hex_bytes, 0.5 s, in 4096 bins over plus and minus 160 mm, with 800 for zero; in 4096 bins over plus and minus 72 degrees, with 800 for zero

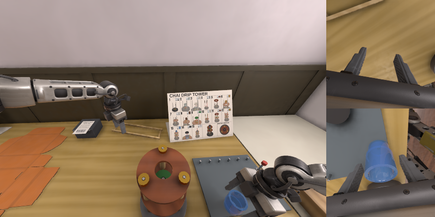R 254 480 141, -35 94 -2, 4 0 -100, 75. L -219 383 409, 0 100 0, 74 0 -67, 58. Base. Camera 544, 0 54 84, 100 0 0

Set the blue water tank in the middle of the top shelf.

7FA8017ED8008008008E980080080080080080079C800800800
